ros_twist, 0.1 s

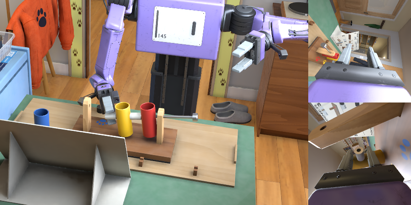R 561 -179 108, 93 35 -8, -14 15 -98, 42. L 533 218 356, 82 -55 -19, 13 -14 98, 48. Base. Camera 1998 94 1066, -85 -7 -52, -13 99 7

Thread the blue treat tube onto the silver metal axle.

right_twist: {linear: {x: -0.125, y: 0.006, z: 0.021}, angular: {x: 0.00, y: 0.00, z: 0.00}}
right_gripper: {position: 0.042}
left_twist: {linear: {x: 0.013, y: -0.017, z: -0.049}, angular: {x: 0.54, y: -0.20, z: -0.44}}
left_gripper: {position: 0.050}
cmd_vel: {linear: {x: 0.000, y: 0.000}, angular: {z: 0.00}}
